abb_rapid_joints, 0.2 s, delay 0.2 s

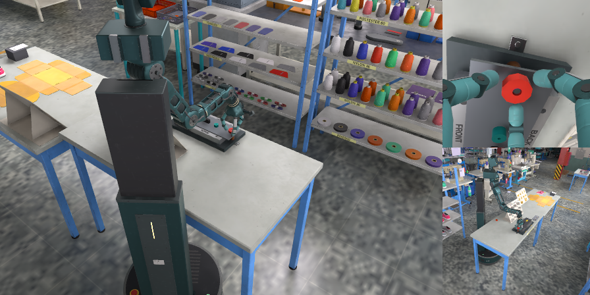R joints 38 24 75 -7 -67 -167, 451 -302 81, -7 9 -99, -64 76 12, 45, tips 0 -31 152, 27 15 153, -26 15 152. Torso joints 823. Base. Camera -1118 -319 1204, 78 4 -62, 4 -100 -1
MoveAbsJ [38.2,24.3,75.0,-6.9,-66.8,-167.1], vmax, fine, tool0;
g_MoveTo 44.6;
Set_thumb [0.0,-30.9,152.0];
Set_index [26.6,15.4,152.7];
Set_middle [-26.1,15.1,152.3];
Set_torso [822.7];
Set_base [0.0,0.0,0.0];

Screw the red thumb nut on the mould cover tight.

MoveAbsJ [38.2,24.2,74.9,-6.9,-66.6,-167.2], vmax, fine, tool0;
g_MoveTo 39.3;
Set_thumb [0.0,-27.9,152.0];
Set_index [22.6,12.9,152.7];
Set_middle [-23.1,13.6,152.3];
Set_base [-0.1,0.0,0.0];
